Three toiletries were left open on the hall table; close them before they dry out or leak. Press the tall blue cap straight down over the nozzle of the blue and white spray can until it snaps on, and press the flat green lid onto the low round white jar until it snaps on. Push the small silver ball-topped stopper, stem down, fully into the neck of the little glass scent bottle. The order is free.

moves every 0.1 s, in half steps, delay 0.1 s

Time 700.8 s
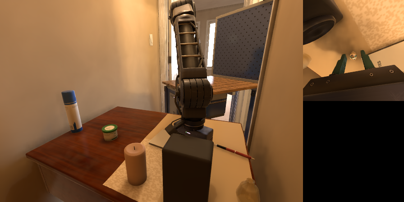C518 R532586348500600500430500571044e543453449

R500502500500500500469
hold
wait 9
R500478500e490488508
R502450498e495474514
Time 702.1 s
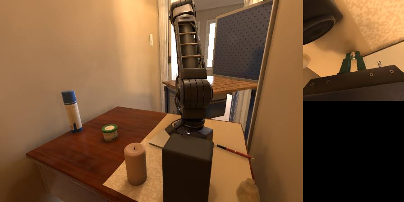C518 R532586348500600500430500571017e543453449

R511416485
R526402469
R547404444
R560420423
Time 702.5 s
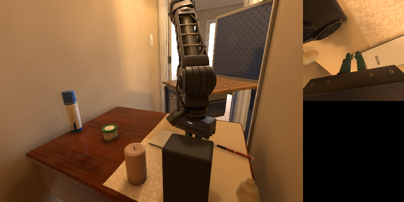C518 R534574346500600500430500571017e543448451

R573442406
R581460398
R581480398
R577498404
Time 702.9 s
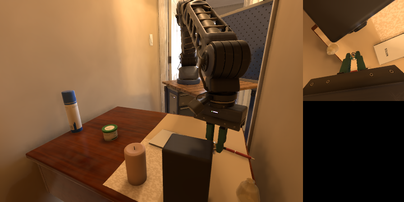C518 R544563334500600501430499571017e552454446

R560514425
R543524448
R523520473
R509512488
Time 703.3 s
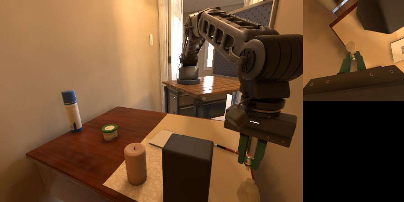C518 R557563318500600501430499571017e561471437

hold
hold
hold
R498506500
R498514500
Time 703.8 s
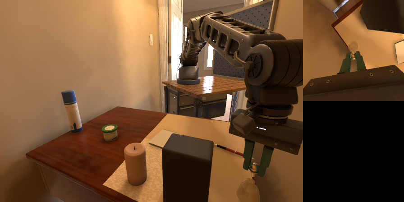C518 R559565316500600500430500571017e562474436

R498520500
R500520500
R500520500
R500520500
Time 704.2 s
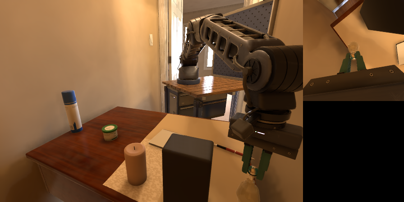C518 R558568315500600500430500571017e562475436

R500520500
R500520500
R500520500
R500518500
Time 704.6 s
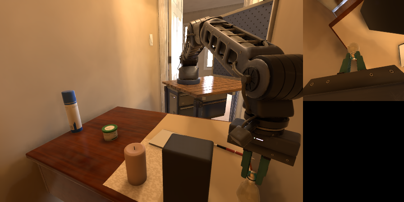C518 R558571315500600500430500571017e562477435

R500512502
hold
hold
hold
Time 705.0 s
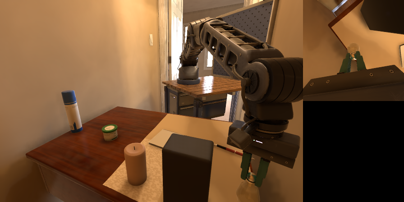C518 R558572316500600500430500571017e562478435

R500508500
R500504500500500498527
R500504500
hold
